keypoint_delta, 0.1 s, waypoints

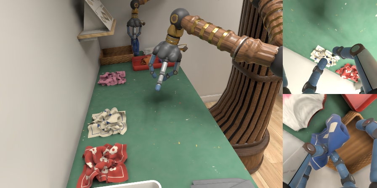R -117 468 1750, -15 99 -1, -98 -15 -8, 0, tips 0 -12 179, 93 0 179, 1 8 174, -93 0 179. L 48 426 840, -34 94 6, 93 34 -17, 26, tips 0 23 179, 146 0 157, 0 -23 179, -146 0 157. Base. Camera 644, -5 52 85, 99 10 0

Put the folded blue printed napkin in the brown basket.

R464516502495499501496498501t500508495i500500500m500486490r500500500 L500500499496499502504502500t500500501m500499500 B500500500
